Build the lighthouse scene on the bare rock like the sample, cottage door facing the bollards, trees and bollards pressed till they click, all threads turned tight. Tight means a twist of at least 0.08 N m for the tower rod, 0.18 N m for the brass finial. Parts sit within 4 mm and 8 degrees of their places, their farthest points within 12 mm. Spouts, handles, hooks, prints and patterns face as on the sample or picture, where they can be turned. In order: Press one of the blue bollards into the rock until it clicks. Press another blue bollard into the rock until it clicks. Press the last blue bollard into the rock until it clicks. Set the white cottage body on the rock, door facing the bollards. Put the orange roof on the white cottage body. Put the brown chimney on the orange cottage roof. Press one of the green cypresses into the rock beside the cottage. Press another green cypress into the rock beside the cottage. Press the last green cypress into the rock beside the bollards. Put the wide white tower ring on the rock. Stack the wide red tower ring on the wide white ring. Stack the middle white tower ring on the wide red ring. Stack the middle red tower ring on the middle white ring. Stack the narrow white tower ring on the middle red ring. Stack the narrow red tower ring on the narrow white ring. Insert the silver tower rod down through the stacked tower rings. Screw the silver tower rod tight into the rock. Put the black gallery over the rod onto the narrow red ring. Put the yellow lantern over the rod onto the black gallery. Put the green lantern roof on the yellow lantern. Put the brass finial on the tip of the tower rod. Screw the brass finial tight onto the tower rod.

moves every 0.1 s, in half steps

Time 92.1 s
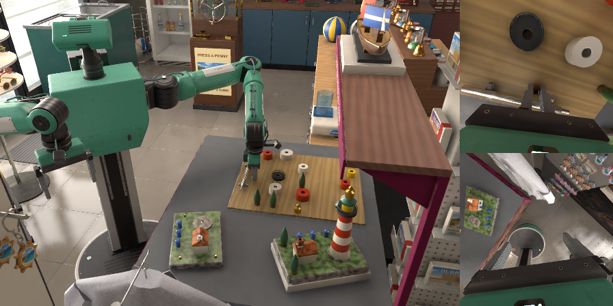C532 R389657455500600500418500442110e297613467 L519733572500600500490500400014e515649661

L482446469500498500500
L467450438
L457460414502496499500
L452472405
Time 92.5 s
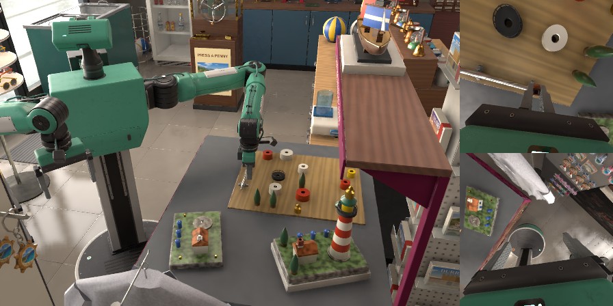C532 R389657455500600500418500442110e297613467 L512724557501600500492500400014e520652652

L451478403500496500500
L451476403498494501500
L451476403498494501500
L450476402e521508380
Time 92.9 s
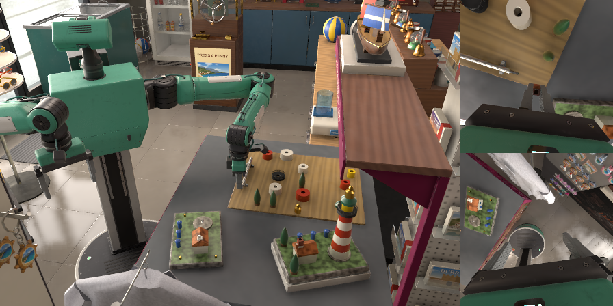C532 R389657455500600500418500442110e298613467 L501719536500600500496500400014e527655629

L450476402499496498500e514500381
L450476402499494498500
L450476402
L451476403500496500500
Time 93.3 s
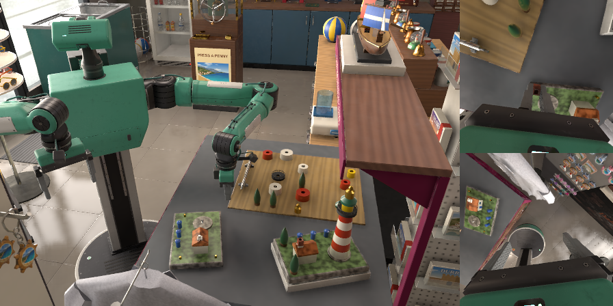C532 R389657455500600500418500442110e297612467 L491715514500600500499500400014e529655603

L451478403498496501500
L451478403498496501500
L451476403499496498500e472494391
L451476403499494498500e464486389
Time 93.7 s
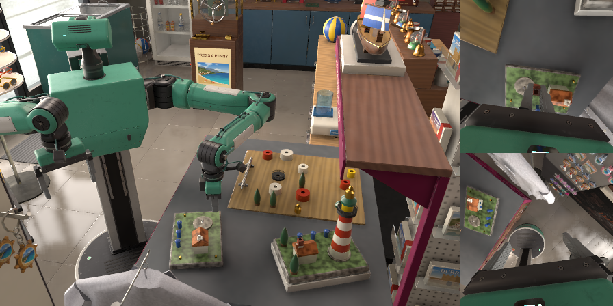C532 R389657455500600500418500442110e297612467 L481710493500600501503501400014e524655579

L451476403
L453478407498496501500
L461486421498496501500
L470500441
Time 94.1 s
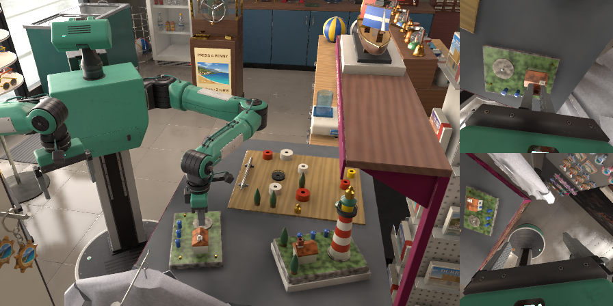C532 R389657455500600500418500442110e297612467 L472707474500600501506501400014e516653559

L483518466497498499500
L493530488
L499522498
L501508502500500500500
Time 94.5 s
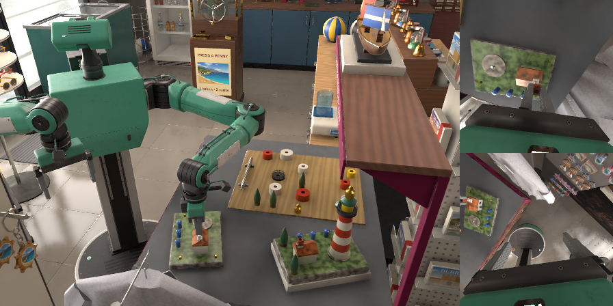C532 R389657455500600500418500442110e297612467 L470712471500600500507500400014e513656555

L499500503
hold
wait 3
L500498504
hold
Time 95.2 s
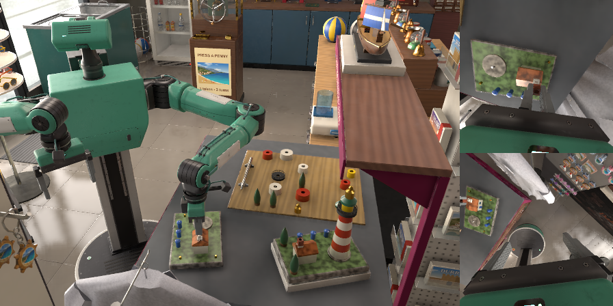C532 R389657455500600500418500442110e297612467 L470712471500600500507500400014e513656555

hold
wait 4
L498508501
L498516501
L499520503
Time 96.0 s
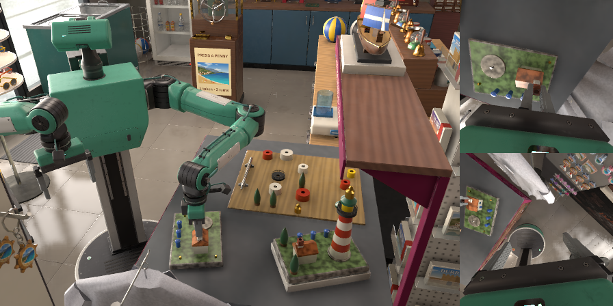C532 R389657455500600500418500442110e297612467 L470715471500600500507500400014e513657555

L501516502
L501516502
L498514501
L498508501
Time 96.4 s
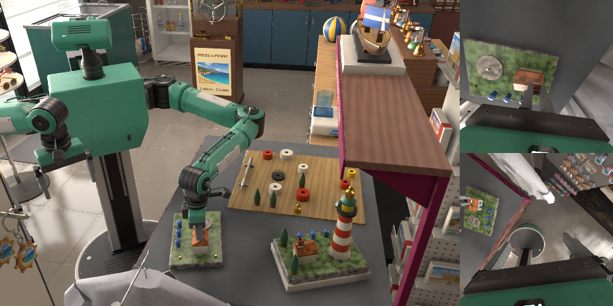C532 R389657455500600500418500442110e297612467 L470718471500600500507500400014e513659555

hold
hold
L499502503500500500513
Le497498495
hold
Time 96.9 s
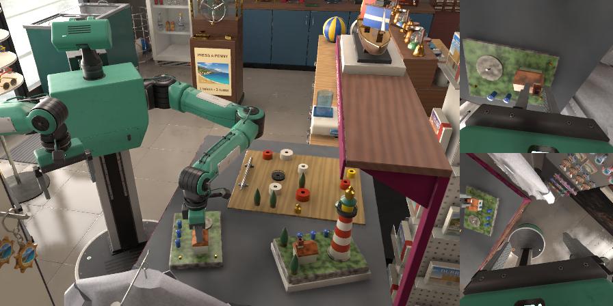C532 R389657455500600500418500442110e297612467 L470719471500600500507500400027e513659555

hold
L500484504
L503464505
L515456522500502500500
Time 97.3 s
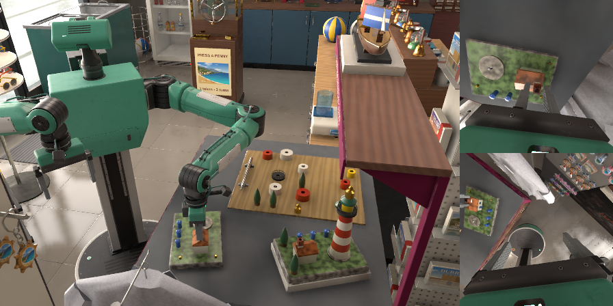C532 R389657455500600500418500442110e297612467 L471715472500600500507500400027e513657555

L535462549
L554474573500504500514e540488574
Re505504497 L563486586e543490586
L566496591500504500500e540494593
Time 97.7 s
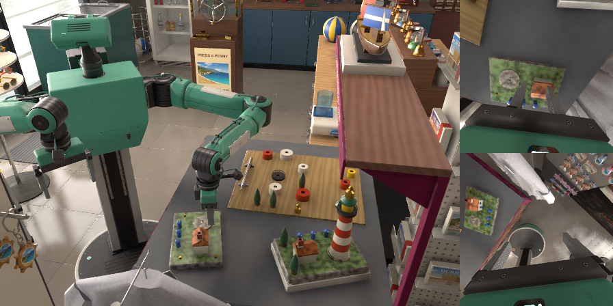C532 R389657455500600500418500442110e297612467 L481709485500600500504500400041e521654570

L565500589e534504596
L566494587500504500500e528498597
L567496588e523498600
L567494588502504499500e517498597
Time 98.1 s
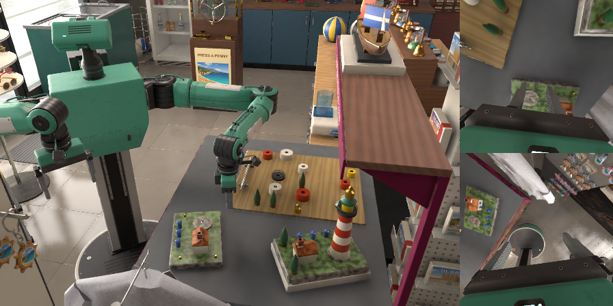C532 R389657455500600500418500442110e297613467 L496709504500600499502499400041e528654593

L564496588503504501500e511496595
L564498588501504502500
L564496588500504500500
L559498579
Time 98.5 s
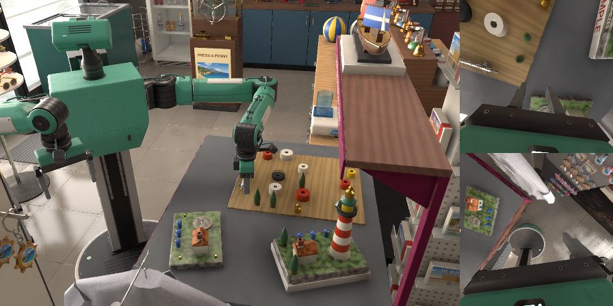C532 R389657455500600500418500442110e297613467 L510709523500600500498500400041e529653615

L547506565502502499500
L531520542
L515532522
L505528509
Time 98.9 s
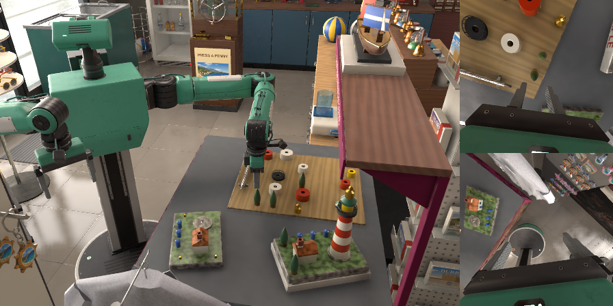C532 R389657455500600500418500442110e297613467 L518713533500600500497500400041e528654626

L499514503
hold
hold
hold
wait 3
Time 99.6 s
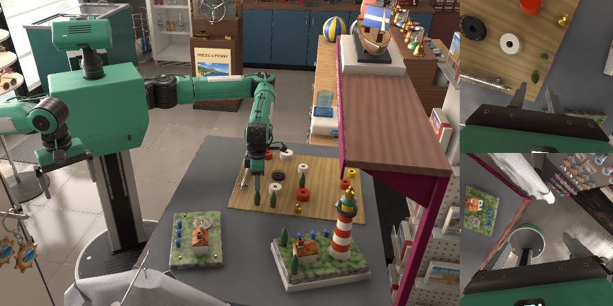C532 R389657455500600500418500442110e297613467 L519715533500600500498500400041e528654626

L495496499
hold
hold
hold
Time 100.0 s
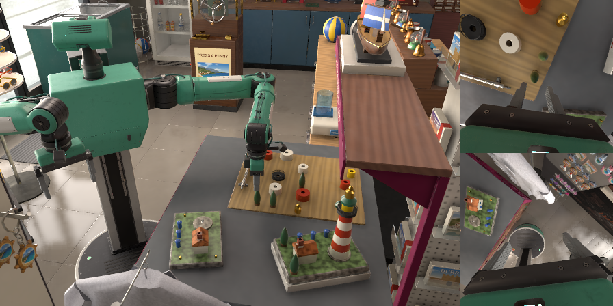C532 R389657455500600500418500442110e297613467 L518715533500600500497500400041e528654626

L500512504
L502530508
L502544508
L499552503
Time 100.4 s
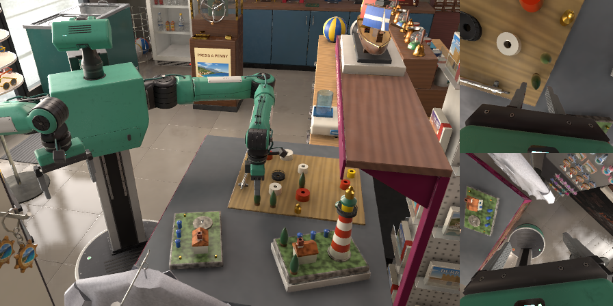C532 R389657455500600500418500442110e297613467 L519722534500600500497500400041e528655626

L498556501
L498554501
L498544501
L498532501e502500492
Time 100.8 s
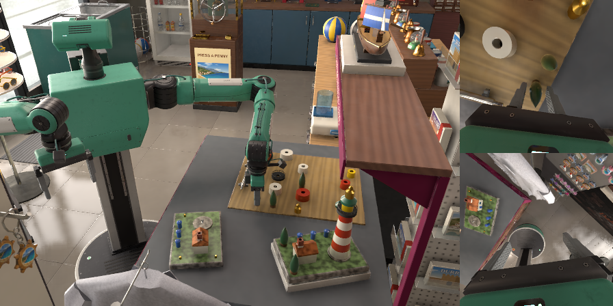C532 R389657455500600500418500442110e297613467 L519734534500600501497501400041e528658625

L498516501
hold
hold
L498498501500500500460
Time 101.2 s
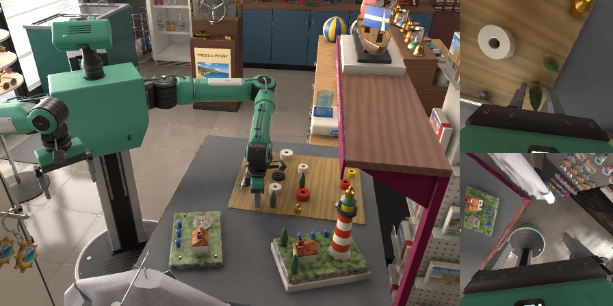C532 R389657455500600500418500442110e297613467 L519735534500600500497500400041e528657624

hold
hold
hold
L497494499
L496476500
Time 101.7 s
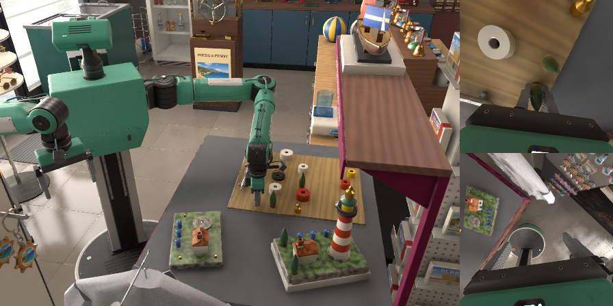C532 R389657455500600500418500442110e297613467 L519735534500600501497501400024e528657624

L494456497
L476444479
L457444458
L442454439
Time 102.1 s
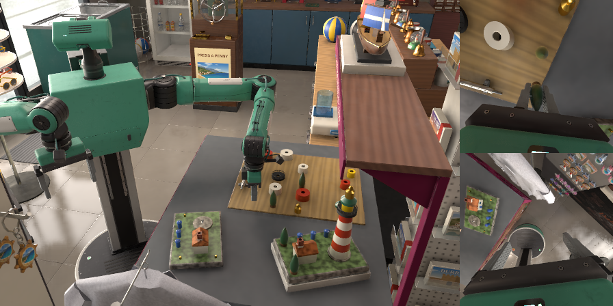C532 R389657455500600500418500442110e297613467 L515725529500600500497500400024e528656621

L431464429
L429468425
L429468425e497498407
L428470426e491492401
